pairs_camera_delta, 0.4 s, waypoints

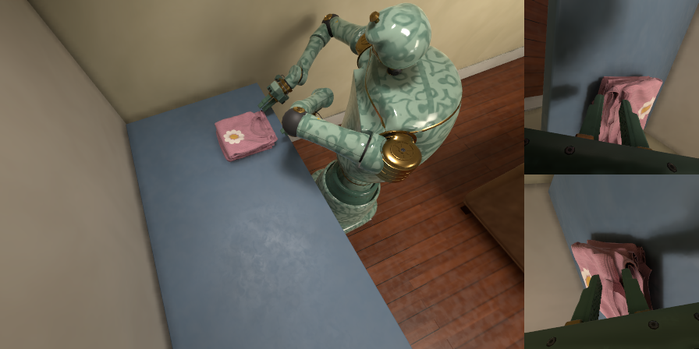R 3 -318 1157, -74 57 35, 52 16 84, 28. L 103 -192 1098, -69 59 43, -59 -11 -80, 22. Base. Camera 971, -2 -46 -89

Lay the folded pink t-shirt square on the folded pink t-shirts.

R: position x=-50 y=+28 z=+3 rotation rx=-1.0 ry=-2.2 rz=+1.1 | L: position x=+0 y=+0 z=+0 | base forward=+0 left=+0 turn_left=+0.0
